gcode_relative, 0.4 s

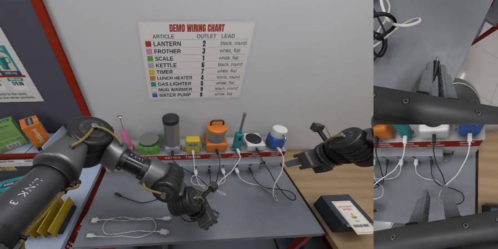R 498 -408 246, 50 12 -86, 24 -97 0, 23. L 417 -123 71, 17 -55 -82, -95 -31 0, 11. Base. Head -3 36. Camera 137 -6 694, 81 -4 -59, -5 -100 0

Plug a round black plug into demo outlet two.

T2 G91 G1 X52.2 Y87.1 Z11.5 A0.4 B-0.1 C21.9 S0.0
